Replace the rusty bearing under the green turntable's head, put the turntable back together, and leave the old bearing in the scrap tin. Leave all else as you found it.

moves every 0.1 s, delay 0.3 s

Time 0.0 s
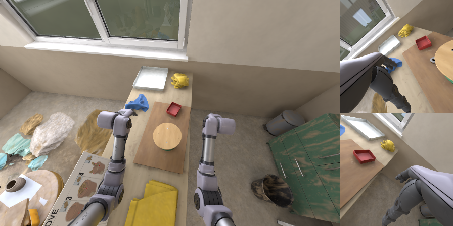C557 R564664333500600500513500599096t515488623i526605624m505606625r484606622l460602603e540643238 L442658336500600500487500401096t515512623i526395624m505394625r484394622l460398603e439650242

hold
B500499502
B500495506
B499489513
B499482520
B499477527
B499472534
B498467541
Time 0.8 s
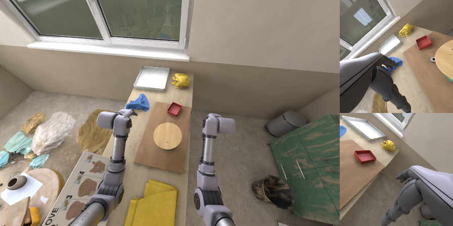C557 R564664334500600500513500599096t515488623i526605624m505606625r484606622l460602603e541643238 L441658336500600500487500401096t515512623i526395624m505394625r484394622l460398603e440650242

B498461547
B498456552
B499452557
B499448562
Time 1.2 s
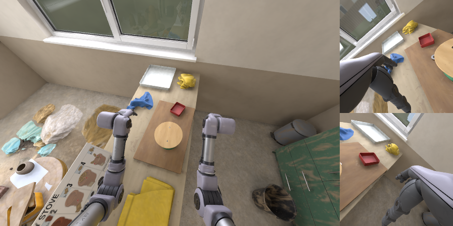C556 R563661331500600500513500599096t515488623i526605624m505606625r484606622l460602603e540640235 L441655333500600500487500401096t515512623i526395624m505394625r484394622l460398603e439647239

B499443569
B499440572
B500436577
B500434579
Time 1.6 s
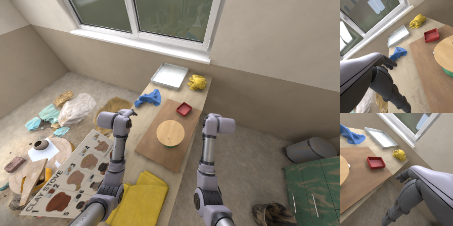C555 R561663340500600500512500599096t515488623i526605624m505606625r484606622l460602603e539643244 L439657341500600500488500401096t515512623i526395624m505394625r484394622l460398603e438649247

B500431583
B500428586
B500426588
B500425590
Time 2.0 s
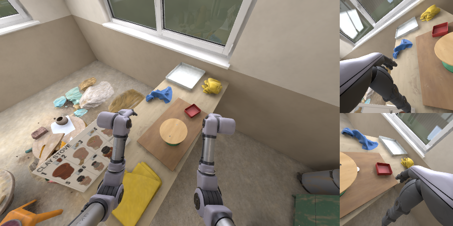C556 R563662337500600500511500599096t515488623i526605624m505606625r484606622l460602603e542641241 L441656337500600500489500401096t515512623i526395624m505394625r484394622l460398603e440647244

B500425591
B500425591
B500425590
B500426588
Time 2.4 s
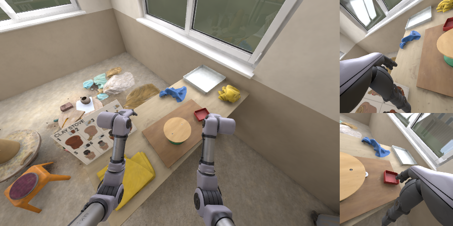C555 R561662342500600500505500600096t515488623i526605624m505606625r484606622l460602603e547642245 L438656335500600500495500400096t515512623i526395624m505394625r484394622l460398603e446648238

B500426588
B500428587
B500430584
B500432581
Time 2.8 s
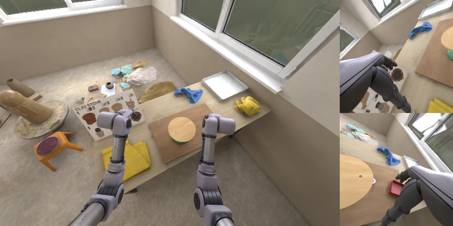C556 R558665338500600500510500599096t515488623i526605624m505606625r484606622l460602603e537644242 L436659337500600500490500401096t515512623i526395624m505394625r484394622l460398603e436651244

B500436577
B500438575
B499442570
B499445566
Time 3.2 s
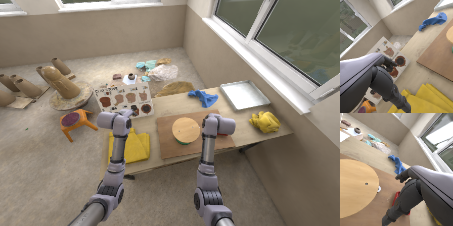C556 R563662336500600500511500599096t515488623i526605624m505606625r484606622l460602603e542641240 L441656335500600500489500401096t515512623i526395624m505394625r484394622l460398603e440648242

B498450560
B499454555
B499458550
B499463544
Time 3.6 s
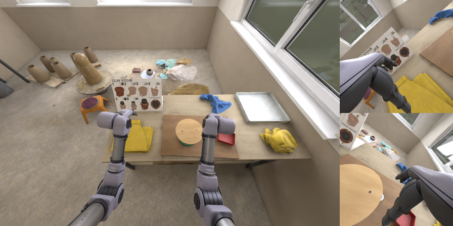C556 R563662334500600500509500600096t515488623i526605624m505606625r484606622l460602603e545641238 L441656331500600500491500400096t515512623i526395624m505394625r484394622l460398603e444647236

B498469538
B498475531
B499481524
B499486517
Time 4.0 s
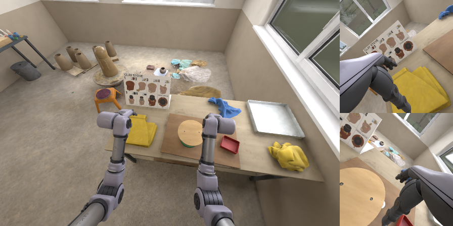C557 R560664334500600500513500599096t515488623i526605624m505606625r484606622l460602603e537643238 L437658335500600500487500401096t515512623i526395624m505394625r484394622l460398603e435649241

B499491510
hold
hold
hold
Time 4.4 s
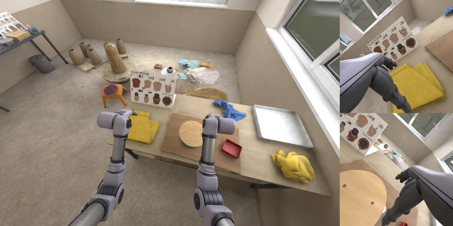C556 R564662337500600500513500599096t515488623i526605624m505606625r484606622l460602603e541642241 L442656339500600500487500401096t515512623i526395624m505394625r484394622l460398603e440648245

hold
hold
R502501498500497500500t500502501i500498501m500498500r500498500l500498501 L503501500498499498500t500498501i500502501m500502500r500502500l500502501
R505501496500493500500t500505501i499495501m500494500r501494500l501496502 L506503501495497496500t500495501i499505501m500506500r501506500l501504502
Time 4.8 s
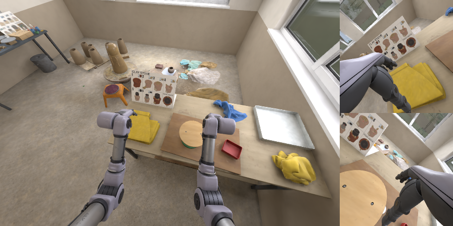C556 R564662337500600500513500599096t515488623i526605624m505606625r484606622l460602603e541642241 L442656339500600500487500401096t515512623i526395624m505394625r484394622l460398603e439648246

R510502493500488500500t500509501i499491501m500491500r501491500l501494503 L512506502492494493500t500491501i499509501m500509500r501509500l501506503
R513503491500483500500t500510501i499490500m500489500r501490500l501493503 L516508502489492491500t500490501i499510500m500511500r501510500l501507503
R514504489500480500500t500511500i499490500m500489500r501489500l501494503 L519509503487490490500t500489500i499510500m500511500r501511500l501506503
R514504488500480500500t500505501i500499500m500499500r500494500l501495502 L518509503486490489500t500489500i499510500m500511500r501511500l501506503
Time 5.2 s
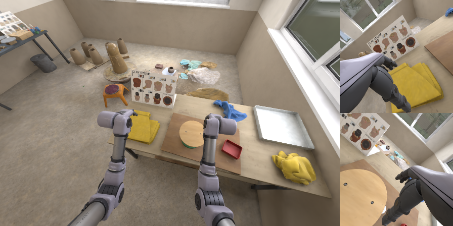C556 R565663336500600500509500600096t515490624i526603625m505604625r484604622l461600604e542642240 L443657339503600497489497401096t515510624i526397625m505396625r484396622l461400604e440648247

R515504488500480500500t501523500i499489501m500494500r500495500l501495502 L519510503486490488500t500487501i500506501m500503500r501506500l501506502
R515505488500479501500t500501500i500498500m500498500r500499500l500498501 L519510502486490488500t500499500i500500499m500501500r500501500l500499499
R515504489500480501500t500500499m500495500r500498500l501497501 L519510502486490489500t500499500i500501500m500502500r500501500l500499500
R516504489500479500500t500502499i500499500m500497500 L519510502486490489500t500489499i500505500m500505500l500501501
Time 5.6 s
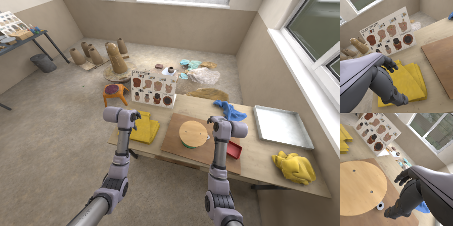C556 R570664332501600500483500599075t515502625i525592626m505592625r485591622l462593608e553645238 L451660340518597481500481402072t515497624i524410626m505409625r485410622l462407608e444645252

R516504489500479500500t500497499i500500499m500498500 L519511502486490489500t502466494i499517499m500510499r500502500l501505502
R515504488499479501500r500499500 L519511502486490488500t500500499i500501500m500501500
R515504488499480501500 L519511502487491488500t500512500l500500499
R515504489500480500500 L518511502487490489500i501491500
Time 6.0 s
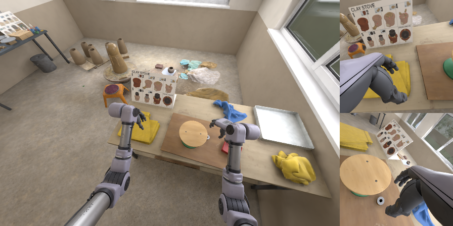C556 R577666327501600500455500589066t515507625i524589626m505589625r485589622l463589609e567645235 L459664340537587467509461408063t515491625i524413626m505413625r486412622l463408608e446642257

R515504488500480500500 L518511501486490489500
R515504488500480500500 L519511501486490489500l499498499
R515504489500480501500 L518511501487490489500
R514504490500481501500 L519511501487490489500
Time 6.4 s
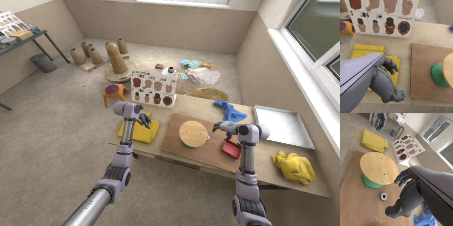C556 R583668322500600500431500572067t515506624i524588625m505588625r485589622l463588609e580643234 L468668340556571458512442419060t515489624i524415626m505414625r486413622l464414610e446639261

R512503491500484500500 L519511501487490488500l499498499
R509503493499487500500 L519512501486490488500l499497499
R505502495499492500500 L519512500486490489500
L519512500486490489500
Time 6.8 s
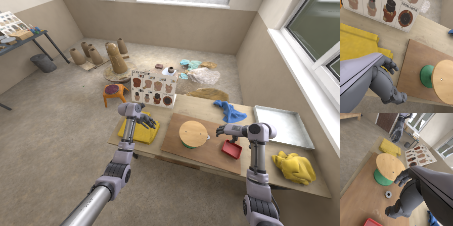C556 R589669318500600500413500550068t515505624i524588625m505588625r485589622l463588609e588639234 L476672341572552454512426434063t515492624i524414625m505414625r486413622l464416610e446637264

L520512500487490489500
R500500500500500500500 L519512499486490489500
L520511500486490489500
L520511500486490489500
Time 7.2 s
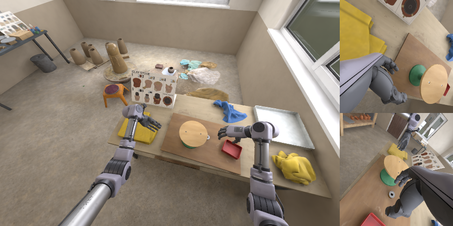C556 R591670316500600500408500539068t515505624i524588625m505588625r485589622l463588609e590637235 L485676341585530457507413451063t515492624i524414625m505414625r486413622l464416610e447635266

L520512499487490489500
L520512499487490489500
L520512499486490489500
L520511499487490489500
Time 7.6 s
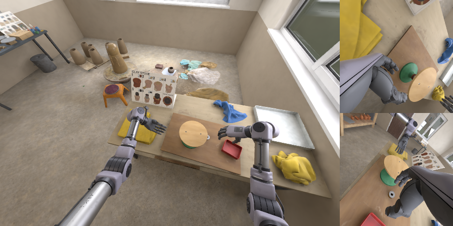C556 R591670316500600500408500539068t515505624i524588625m505588625r485589622l463588609e590637235 L493680341594508466497405470063t515492624i524414625m505414625r486413622l464416610e448633269

L517509499489492491500
L512507499492494494500
L506503501496497497500
L502502500498499499500
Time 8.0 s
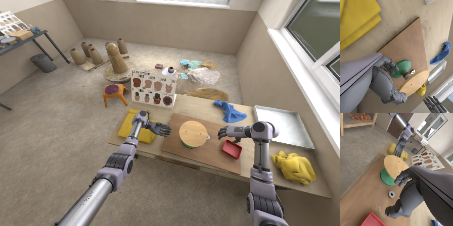C556 R591670316500600500408500539068t515505624i524588625m505588625r485589622l463588609e590637235 L502684342597487480484402488063t515492624i524414625m505414625r486413622l464416610e449630272

hold
L500501500
L500501500500500500500
hold
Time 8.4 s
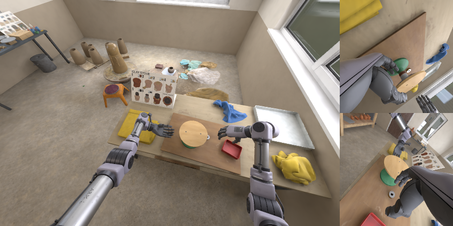C556 R591670316500600500408500539068t515505624i524588625m505588625r485589622l463588609e590637235 L505685342597479487478403494063t515492624i524414625m505414625r486413622l464416610e451626276

hold
L506500498t500497500i500502500m500502500r500502500
L515501496t500494500i499505500m500505500r500505500l500500499
L528502492i499505500l500500499
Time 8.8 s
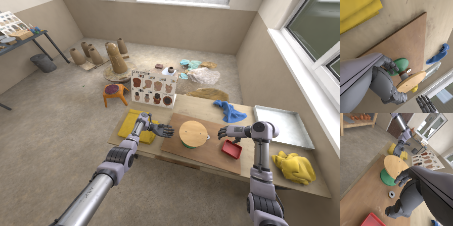C556 R591670316500600500408500539068t515505624i524588625m505588625r485589622l463588609e590637235 L505686342597479487478403494063t515492624i524414625m505414625r486413622l464416610e451625277

L536503490t500495500i500505500m500505500r500505500l500500499
L538503490t500496500i500505500m500505500r500505500l500498498
L536502491t500496500i500505500m500505500r500505500
R500500500 L530501493t500496500i500505500m500505500r500505500l499494498
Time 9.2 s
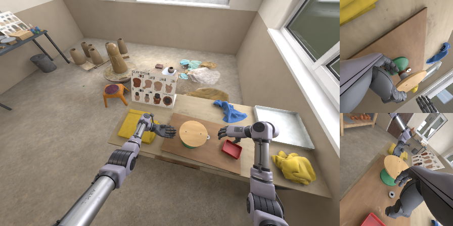C556 R591670316500600500408500539068t515505624i524588625m505588625r485589622l463588609e590637235 L511686340597479487478403494055t515488624i524418625m505418625r486417622l465418611e454628274

L526501495t500496500i500505500m500505500r500505500l499494499
L520501496t500496500i500505500m500505500r500505500
L516500498i500505500m500505500r500505500
L509500499t499497500i500504500m500505500r500505500
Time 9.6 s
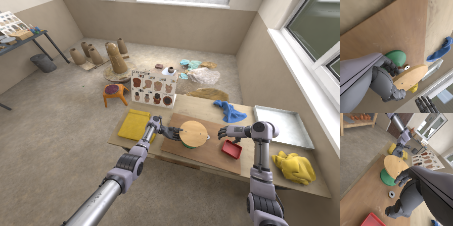C556 R591670316500600500408500539068t515505624i524588625m505588625r485589622l463588609e590637235 L525687337597479487478403494045t515484624i523423625m505424625r487423622l464416609e462629270

Lt499497500i500505500m500505500r500505500
L500500500t500497500i500504500m500505500r500505500
Lt500497500i500499500m500505500r500505500
Lt500497500i500499500m500500499r500505500
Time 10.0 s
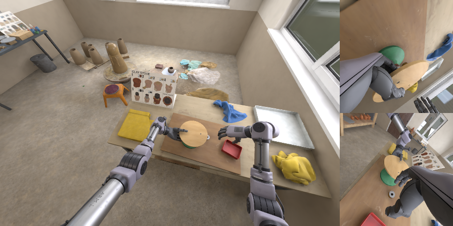C556 R592670316500600500408500539068t515505624i524588625m505588625r485589622l463588609e590637235 L532687336597479487478403494035t515480624i523429625m505430625r487429622l463412609e465627271

Lt500497500m500499499r500505500
Lt500496500r500505500
Lt500496500r500500499
Lt500496500r500500499
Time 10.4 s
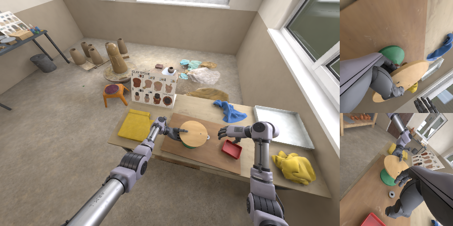C556 R591670316500600500408500539068t515505624i524588625m505588625r485589622l463588609e590637235 L532687335597479487478403494030t515476624i523430625m505433626r488435622l463412609e465627271

Lt500497500
Lt500497500m500499500
Lt500497500
Lt500497500
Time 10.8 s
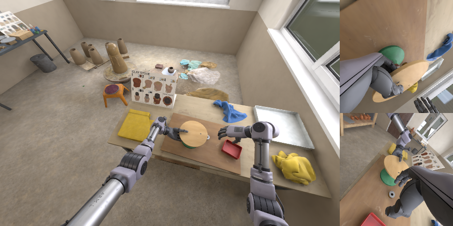C556 R592670316500600500408500539068t515505624i524588625m505588625r485589622l463588609e590637235 L532687335597479487478403494026t515471624i523430625m505432625r488435622l463412609e465627271

Lt500497500
hold
Lt500497500
Lt500497500
Lt500499500
Lt501487495i499508498m500503499r500502499l500502500
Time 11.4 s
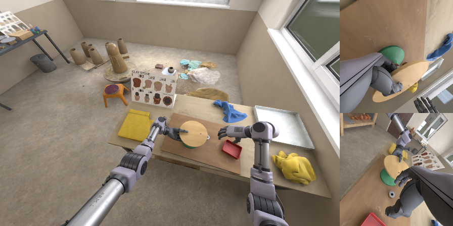C556 R591670316500600500408500539068t515505624i524588625m505588625r485589622l463588609e590637235 L532687335597479487478403494021t515466624i523430625m505431625r488435622l463412609e465627271

Lt504470486i499518495m500508498r500504499l500503501
Lt507456472i498526490m500513495r501507498l500504501
Lt507456471i498527489m500513495
Lr501507498
L500499500t507457472
L500494500
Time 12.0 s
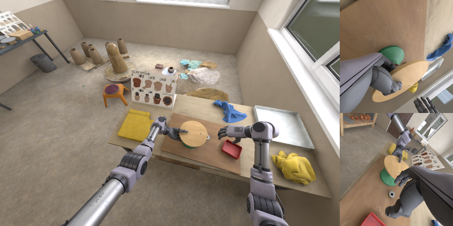C556 R591670316500600500408500539068t515505624i524588625m505588625r485589622l463588609e590637235 L532687336597479487479403494015t515463623i522432625m505433624r488435621l464415610e465627271

L500489499
L500483500
L500478501t507459473i498528489m500514495r501509497
L501471502
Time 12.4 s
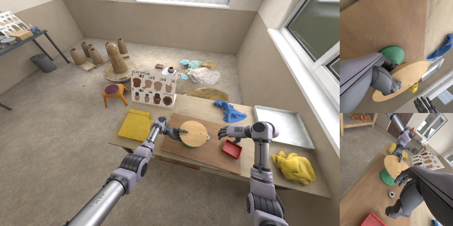C556 R592670316500600500408500539068t515505624i524588625m505588625r485589622l463588609e590637235 L532686335597480487479402495015t515462623i522431625m505432624r488434622l464416610e465628270

L498468501
L492469502
R497501502 L482474504
R491502504 L467484506
